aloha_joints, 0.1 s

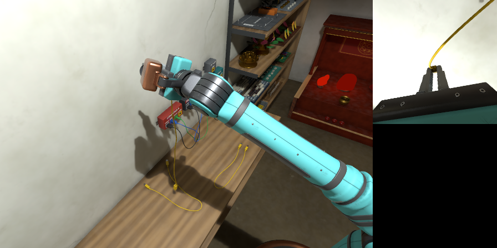R joints -15 -9 74 -36 32 -28, 696 93 717, 100 -6 -4, 0 50 -87, 12. Camera 213 449 1037, 52 -51 -68, -73 -68 -6
[-0.254, -0.165, 1.296, -0.620, 0.566, -0.496, 0.11]

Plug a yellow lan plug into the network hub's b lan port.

[-0.161, -0.186, 1.335, -0.834, 0.539, -0.332, 0.00]
